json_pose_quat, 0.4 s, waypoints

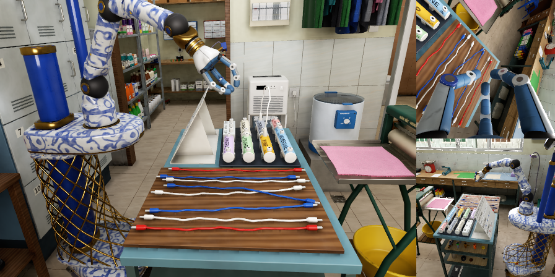R 660 -261 1165, 67 -17 -73, 15 -93 35, 21, tips 0 -19 146, 16 9 146, -16 9 146. Base. Camera 716 -1133 1345, -14 92 -37, 99 14 -4
{"arm": {"position": [0.660, -0.261, 1.165], "rotation": [0.140, 0.919, 0.131, 0.343], "gripper": 0.021, "thumb": [0.000, -0.019, 0.146], "index": [0.016, 0.009, 0.146], "middle": [-0.016, 0.009, 0.146]}, "base": [0.000, 0.000, 0.000]}

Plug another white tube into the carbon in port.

{"arm": {"position": [0.659, -0.262, 1.165], "thumb": [0.000, -0.019, 0.147], "index": [0.016, 0.009, 0.147], "middle": [-0.016, 0.009, 0.147]}, "base": [0.006, -0.095, 0.003]}
